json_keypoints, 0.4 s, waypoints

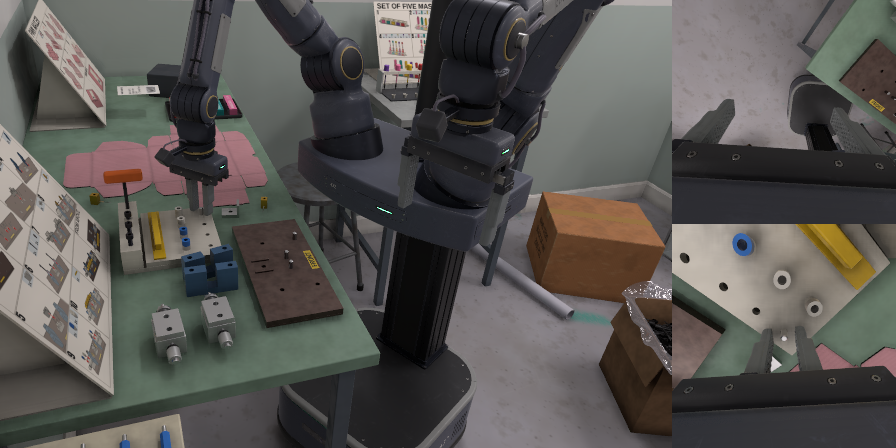R 393 -249 38, 0 0 -100, 27 -96 0, 24. L 433 317 287, 0 0 -100, 0 -100 0, 110. Base. Camera 993 593 633, -67 -53 -52, -66 75 7
{"right": {"points": [393.7, -249.0, 158.4, 387.3, -227.7, 38.4, 399.4, -270.4, 38.4]}, "left": {"points": [433.2, 317.3, 407.3, 433.0, 252.2, 287.4, 432.9, 382.2, 287.3]}, "base": [0.0, 0.0, 0.000]}

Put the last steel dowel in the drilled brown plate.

{"right": {"points": [393.8, -249.0, 158.5, 390.8, -239.1, 38.5, 396.4, -258.7, 38.5]}, "left": {"points": [433.0, 317.0, 407.4, 433.0, 252.0, 287.4, 432.9, 382.0, 287.3]}, "base": [0.1, 0.1, 0.001]}
